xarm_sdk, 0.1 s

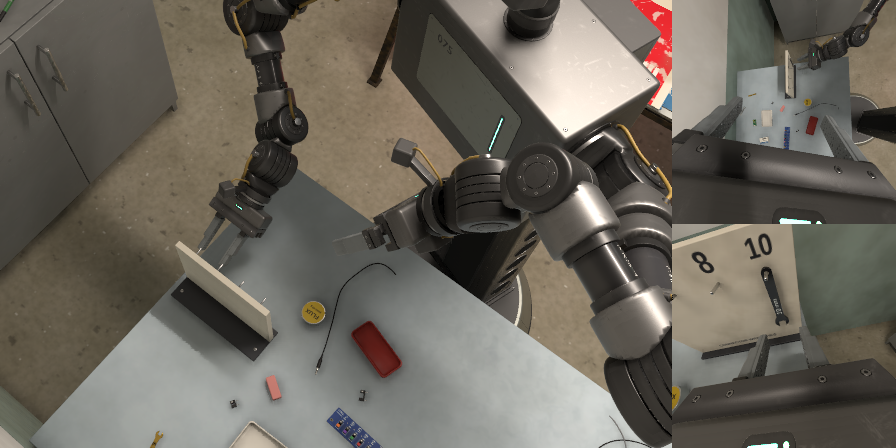R 520 -166 870, 82 27 -50, 32 -95 1, 43. L 382 118 1362, 38 -43 -82, -92 -10 -37, 110. Camera 691 441 2363, -25 -32 -91, -84 55 3
right.set_servo_cartesian([519.7, -166.3, 870.0, 179.2, -60.0, 19.1])
right.set_gripper_position(331)
left.set_servo_cartesian([382.0, 117.6, 1362.1, -155.3, -26.1, -95.1])
left.set_gripper_position(850)

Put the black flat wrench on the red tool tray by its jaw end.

right.set_servo_cartesian([537.1, -161.2, 863.8, 179.2, -60.0, 19.1])
left.set_servo_cartesian([382.7, 117.7, 1362.0, -155.4, -26.1, -95.1])
